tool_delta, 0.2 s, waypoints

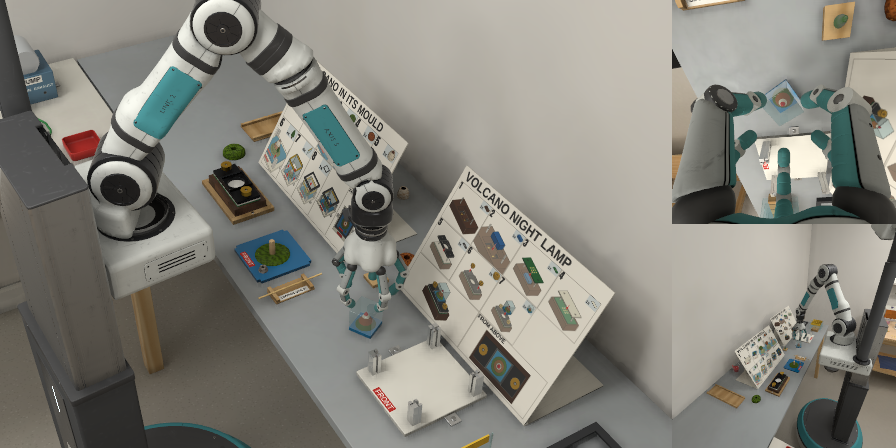R 70 1230 1280, 0 100 0, 86 0 -50, 75, tips 0 -46 146, 43 -14 147, 27 36 147, -27 36 147, -43 -14 147. Base. Camera 2196, 0 64 77, 100 0 0

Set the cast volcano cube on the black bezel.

R499500519500500500501t500500500i500500500m500500500r500500500l500500500 B500500500
